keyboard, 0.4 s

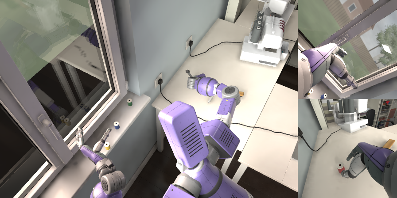R 272 1500 1269, -21 78 59, 94 0 34, 25, tips 15 19 124, 15 75 125, 6 44 74, -10 40 66. L -256 935 534, 8 -2 100, 100 -4 -8, 96, tips 15 12 123, 21 -106 124, 4 -106 125, -13 -107 122. Camera 1557, -4 81 59, 100 4 0

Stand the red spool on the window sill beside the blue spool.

R> a7 f24 w19 x8 thumb 0 3 0 index 0 -5 0 ring -1 0 1
